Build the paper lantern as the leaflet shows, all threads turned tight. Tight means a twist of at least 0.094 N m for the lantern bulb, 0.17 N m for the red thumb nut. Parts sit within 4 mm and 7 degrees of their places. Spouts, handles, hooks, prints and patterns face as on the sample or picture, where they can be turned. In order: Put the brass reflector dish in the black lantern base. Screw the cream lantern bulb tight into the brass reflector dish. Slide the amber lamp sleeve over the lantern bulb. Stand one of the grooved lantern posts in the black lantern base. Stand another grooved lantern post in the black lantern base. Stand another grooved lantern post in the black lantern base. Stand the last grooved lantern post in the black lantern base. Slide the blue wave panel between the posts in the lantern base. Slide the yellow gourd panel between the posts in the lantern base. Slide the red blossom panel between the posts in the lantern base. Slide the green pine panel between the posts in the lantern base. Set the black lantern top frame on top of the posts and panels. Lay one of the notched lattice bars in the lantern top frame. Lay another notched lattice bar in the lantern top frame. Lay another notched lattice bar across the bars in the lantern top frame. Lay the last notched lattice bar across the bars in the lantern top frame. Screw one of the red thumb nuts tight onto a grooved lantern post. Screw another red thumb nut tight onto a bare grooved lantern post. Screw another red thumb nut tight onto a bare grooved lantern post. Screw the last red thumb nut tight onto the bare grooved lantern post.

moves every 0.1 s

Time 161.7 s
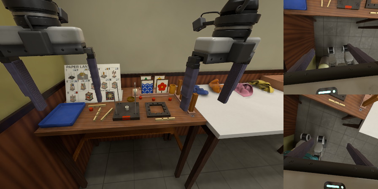C530 R546543310500600500596500527128e606486265 L453539304500600500596500528128e410485244

hold
R500498500 L500498500
R500493500e500493500 L500493500e500493500
R500486500e500485500 L500486500e500485500
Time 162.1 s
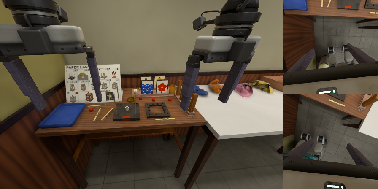C530 R546543310500600500596500527128e606487265 L453539304500600500596500528128e410485244

R500480500e500480500 L500480500e500480500
R500475500e499478499 L500475500e501479500
R500476500e499479499 L500475500e501479500
R500479500e500480500 L500479500e500480500
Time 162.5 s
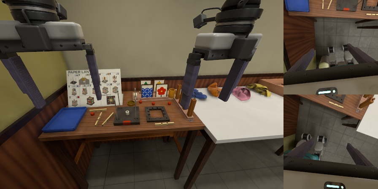C530 R546541310500600500596500527128e606487265 L453537304500600500596500528128e410485244

R500481500e501480500 L500481500e500480500
R500480500e500480500 L500480500e500480500
R500480500e500480500 L500480500e500480500
R500481500e500480500 L500481500e500480500
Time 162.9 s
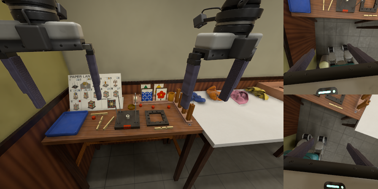C530 R546541310500600500596500527128e606487265 L453537304500600500596500528128e410485244

R500481500e500481500 L500481500e500480500
R500481500e500481500 L500481500e500481500
R500481500e500481500 L500481500e500481500
R500483500e501481501 L500484500e499481500
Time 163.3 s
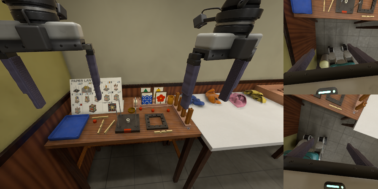C530 R546542310500600500596500527128e606487265 L453537304500600500596500528128e410485244

R500489500e502484501 L500489500e498483500
R500496500
hold
hold
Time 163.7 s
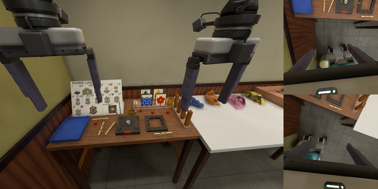C530 R546543310500600500596500527128e607486265 L453539304500600500596500528128e410484244

L500498500
hold
hold
hold
R502499501500501501500
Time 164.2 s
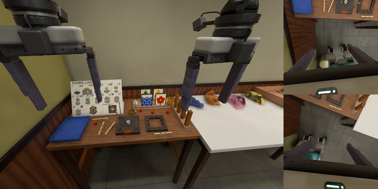C530 R546543310500600500596500527128e606486265 L453539304500600500596500528128e410484244

R504498503501502503500
R507497504502503504500e510505493
R509496504502503505500e512506491
R510496505502503507500e514509490
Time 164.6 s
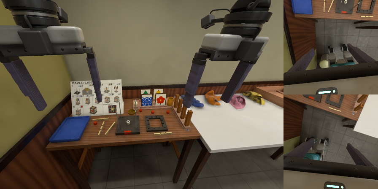C530 R549542311494600502597505524128e611488263 L453539304500600500596500528128e410484244

R511496507502504509500e517512489
R512496507502505510500e519515489
R513496508503505511500e520519488
R513497508503505512500e521523488
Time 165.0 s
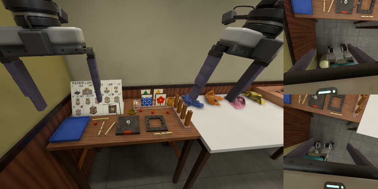C530 R555540314479597507596520517128e619496258 L453539304500600500596500528128e410485244

R512498508503504513500e521526489
R511499509503504514500e521530491
R508500510503503516500e520534493
R504502510503501517500e517536496
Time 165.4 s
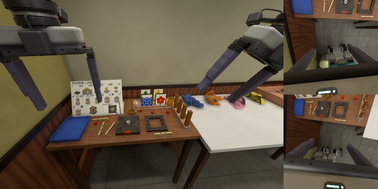C530 R559540318457589513590541513128e629509254 L453539304500600500596500528128e410485244

R499503511503500517500e514538500
R494503511503499517500e511542506
R487503511503497518500e507543511
R480502511503495518500
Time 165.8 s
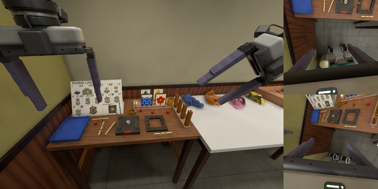C530 R556541323434574515575564518128e634528256 L453539304500600500596500528128e410484244

R472499510503493517500
R464497509503491516500e492536527 Le500500501
R458495506503489515500e486534533
R455498505502489512500e482526535
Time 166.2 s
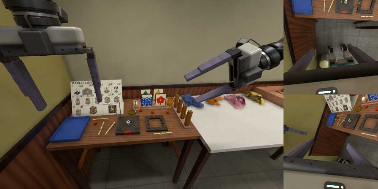C530 R541540327416554507553579530128e630546269 L453539304500600500596500528128e409485244

R456507504498490506500e479518535
R455512501497491502500e477512534
R457518500496492498500e477506531
R465526500494494493500e479498527
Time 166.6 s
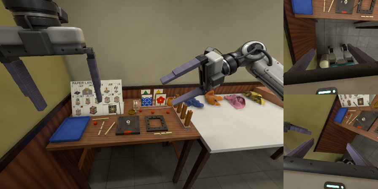C530 R521546328414550492545583533128e620552284 L453539304500600500596500528128e410485244

R472531500494496489500e480493524
R476533500494497487500e479491523
R478533499495497486500e481488520 L500500500
R481533499497497485500e480486519
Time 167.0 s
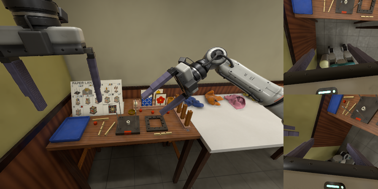C530 R509560327426565482559576529128e610548294 L453539304500600500596500528128e410485244

R485531499499498484500e479484518
R490530501500499483500e480481516
R495529502501499483500e481479513 Le501500500
R499526504502500483500e482479511
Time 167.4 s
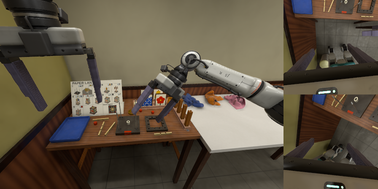C530 R504574328446581479575558531128e601540302 L453539304500600500596500528128e410485244

R503523506503501483500e483479509
R506521508504501484500e484479507
R509518510504501485500e484480506
R511514511505502485500e486480504
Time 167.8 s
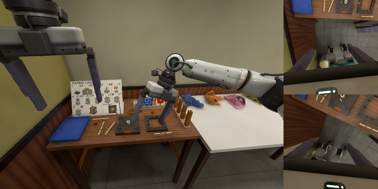C530 R507583331467593484588536532128e594531305 L453539304500600500596500528128e410484244

R513511512505503486500e488480502
R514509512505503487500e489482501
R514507512505502488500e490484500
R514504511505502490500e491485500
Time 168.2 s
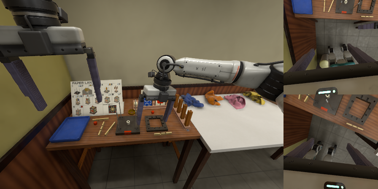C530 R513587336487599493594515530128e588522306 L453539304500600500596500528128e410484244

R513502510505502492500e494487499
R511501509504502493500e494489499
R509501507503502494500e494492500
R506500505502501496500e496495500
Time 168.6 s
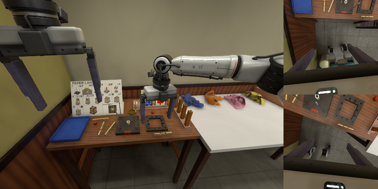C530 R518588341498600499596503528128e586518305 L453539304500600500596500528128e410484244

R504500503501500498500e498495499
Re499499500
hold
hold
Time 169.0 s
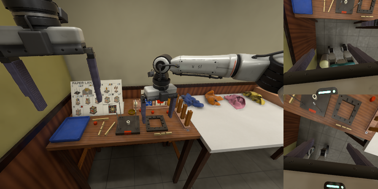C530 R519588341500600500596500528128e585517305 L453539304500600500596500528128e410484244

hold
B503500497
B512500488
B524499475
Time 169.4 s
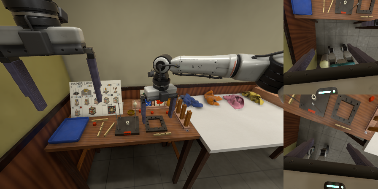C530 R519588342500600500596500528128e585517306 L453539304500600501596500528128e410485245

R501502503500501499500 B536499463
L501501503 B546498454
L501501502 B553498446
R501500500 B558497440
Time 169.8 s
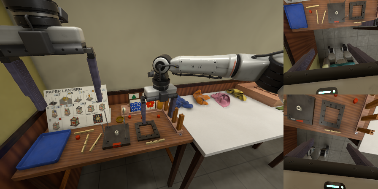C530 R519588342500600500596499527128e585517306 L453539304500600500596500528128e410484245

B562496437
B563496436
B561496437
B557497441
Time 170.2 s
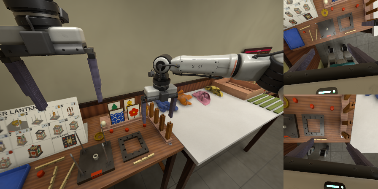C530 R520588341500600500596500527128e586517305 L453539304500600500596500528128e410484244

B551497447
B543498455
B534499464
B523500476
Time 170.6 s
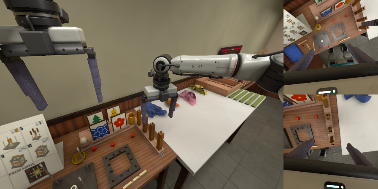C530 R519588341500600500596500527128e585517305 L453539304500600500596500528128e410484244

R499499499 L499499498 B512500488
B503500501
R499499498 B499500513
B499500524
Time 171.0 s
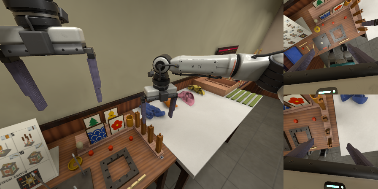C530 R519588341500600500596500527128e585517306 L453539304500600500596500528128e410485244

R499500500500499500500 L499500500 B500500535
R499500501 B500500546
L499500499 B500500555
R499500500 B501500562
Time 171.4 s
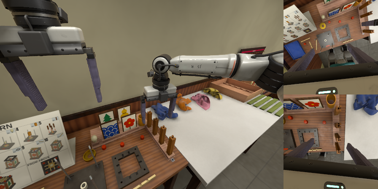C530 R519588341500600500596500528128e585517305 L453539304500600500596500528128e409484244

R499500500 L499500500 B501500568
B500500573
B500500575
B500500575
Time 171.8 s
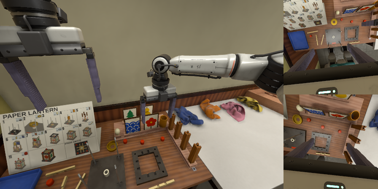C530 R519588341500600500596500528128e584517306 L453539304500600500596500528128e409485244

B500500573
L500500500 B500500570
R500500500 B500500565
B500500558
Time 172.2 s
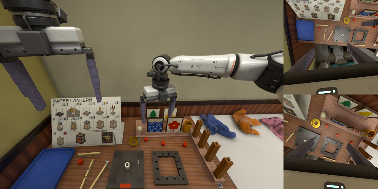C530 R519588341500600500596500528128e584517306 L453539304500600500596500528128e409485244

B500500550
R501500500 L501500500 B500500540
B500500529
R501500500 B500500517
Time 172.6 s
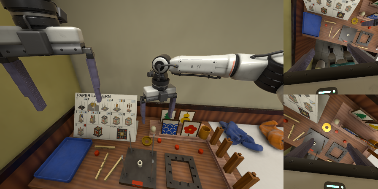C530 R519588341501600500596500528128e585517306 L453539304500600500596500528128e409485244

R502500500 L502500501
hold
L501500500
hold
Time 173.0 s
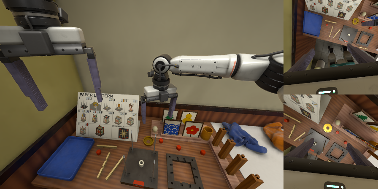C530 R519588341500600500596500528128e585517305 L453539304500600500596500528128e410485244

hold
hold
hold
R497513502500506500460 L492512505500500500460
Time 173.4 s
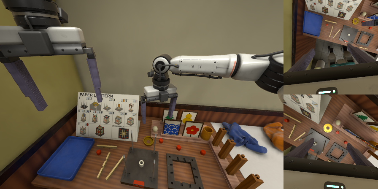C530 R519588342500600500596500527128e585517306 L453540305500600500596500528128e409485244

R494527505500512500460 L483525510500500500460
R491539507500517500460 L477534514500500500460
R490545508500520500500 L474539516e485516505
R490548508500521500500 L473541516e486517506
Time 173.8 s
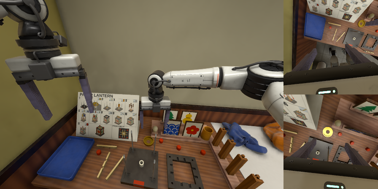C530 R515606344501600499600499499100e580523309 L442555311500600500596500528100e403491247

R490548508501521501468 L472540516500500500469e486518507
R490548508501521501500 L472540516e487519507
R490546507501520500500 L472541516e489520508
R493538505501513500500 L472541517
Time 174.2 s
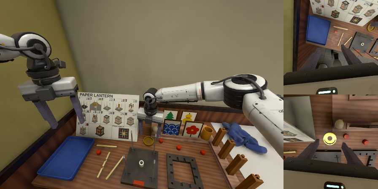C530 R511627347501600500595499469084e572533312 L430574318500600499596500527080e398500250

R497528503 L473539516
R500515501 L477534513
L483526511
L490514506
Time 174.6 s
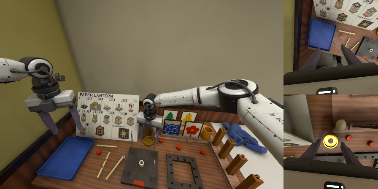C530 R511633348500600500595500468079e571538313 L420587323500600499596500528080e395508254

R500500500 L497504502
R500500500
hold
hold
hold
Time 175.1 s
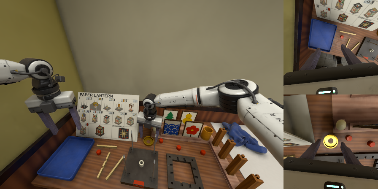C530 R510633348500600500595500468079e571538313 L420588324500600500596500528080e395509254

R500507500
R500515500499501500500
R500518500
R499515500
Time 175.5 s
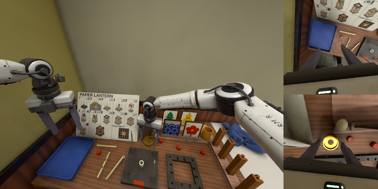C530 R510638348500600499594500467079e569541313 L420588324500600500596500528080e395509254

R500509500
hold
hold
R500500500501500500497
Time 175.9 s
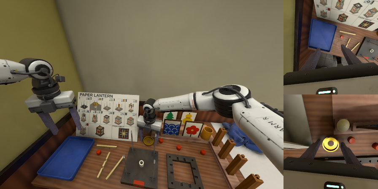C530 R510641348500600499594500467079e569542313 L420588324500600500596500528080e395509254

R500500500501500500496
hold
R500499500500500500497
hold
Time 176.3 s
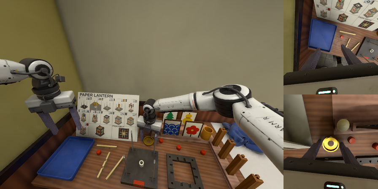C530 R510641348500600500594500467072e569542313 L420588324500600500596500528080e395509254

R500500500499500500497
hold
R500500500500500500497
R500500500
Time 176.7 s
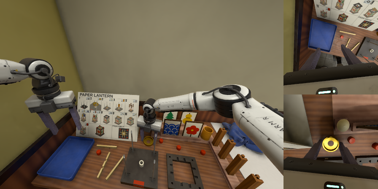C530 R510640348500600500594500467066e569542313 L420588324500600500596500528080e395509254

R500500500500500500497
hold
R500500500500500500497
hold
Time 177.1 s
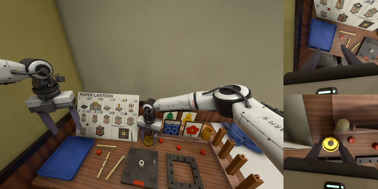C530 R510640348500600500594500467061e569542313 L420588324500600500596500528080e395509254

hold
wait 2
R500488500
R500476500e504483499
R500471500
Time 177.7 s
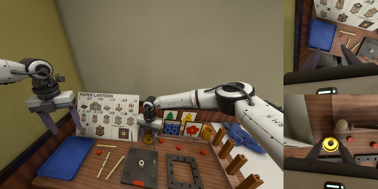C530 R510635348500600500594500467061e570538313 L420588324500600500596500528080e395509254

R500470499
R499470500
R500470500
R501470500
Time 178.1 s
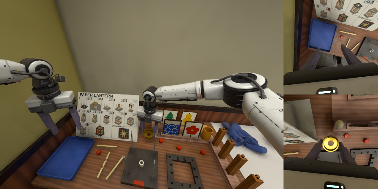C530 R510622348500600500594500467061e572532312 L420588324500600500596500528080e395509254

R500470500
R499471500
R500471500
R500470500
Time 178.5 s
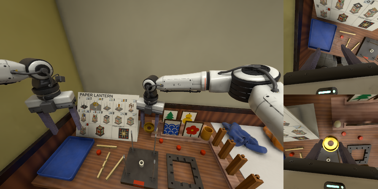C530 R510609348500600500594500467061e574526311 L420588324500600500596500528080e395509254

R500470500
R500471498500500500500e501484496
R498471495
R496474487500498500500
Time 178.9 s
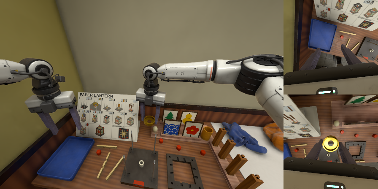C530 R510595347500600500594500467061e574519309 L420588324500600500596500528080e395509254

R493478478500496500500
R490487466500494500500
R486496455500493500500
R484503451500492500500
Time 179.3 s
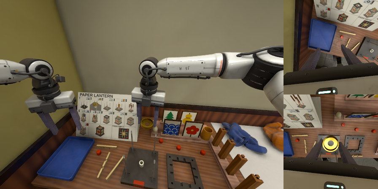C530 R506589332500600501597500475061e576515307 L420588324500600500596500528080e394509254

R485510454499492500500e494495499
R488525463499494500500
R492539475499497500500
R496548487
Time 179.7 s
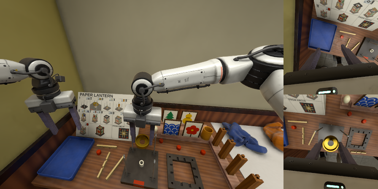C530 R500600316500600500599500484061e573516308 L420587324500600500596500528080e395509254

R499550496
R500543499
R500532500e494513504
R500517500
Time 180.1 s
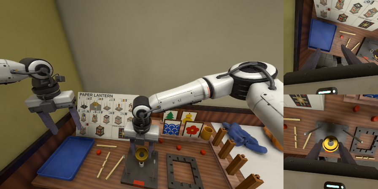C530 R500619315500600500599500484061e570525311 L420588324500600500596500528080e395509254

R500505500
hold
hold
R499506497
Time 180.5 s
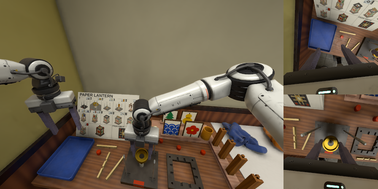C530 R500620315500600500599500484061e570525311 L420588324500600500596500528080e395509254

R499512494
R499517495500499500500
R499518498
R500514499
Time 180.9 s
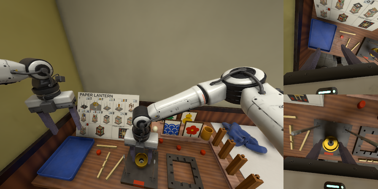C530 R500627313500600500599500485061e568529312 L420588324500600500596500528080e395509254

R500510500
R500508500
R500506500
R500503500
